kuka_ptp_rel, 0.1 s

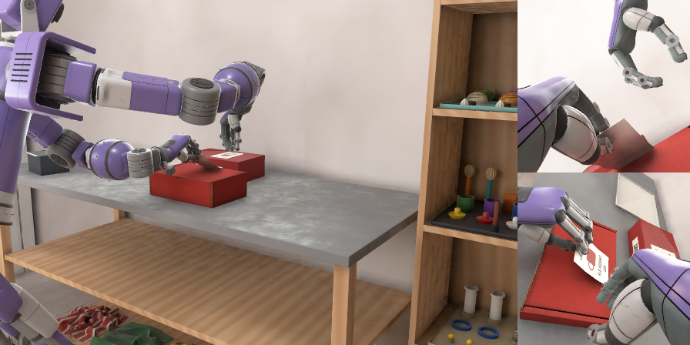R joints 98 49 -60 71 96 -86 -52, 566 -280 173, -6 -16 -99, 31 93 -17, 30, tips 16 25 124, 21 69 125, 4 69 125, -12 70 121. L joints 68 -8 -87 81 128 91 -91, 528 -166 133, 85 5 -53, -53 -4 -85, 0, tips 15 -42 123, 21 -53 125, 4 -54 125, -12 -52 120. Torso joints 439. Base. Camera -639 -1273 433, 78 58 -21, 60 -80 1

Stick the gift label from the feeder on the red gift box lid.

R: PTP_REL {A1 -0.78, A2 -0.97, A3 -0.44, A4 2.31, A5 -1.46, A6 1.47, A7 2.70}
R: GRIP(29.0)
L: PTP_REL {A1 -0.66, A2 -0.09, A3 -0.35, A4 -0.73, A5 -0.60, A6 -0.11, A7 0.76}
L: GRIP(0.5)
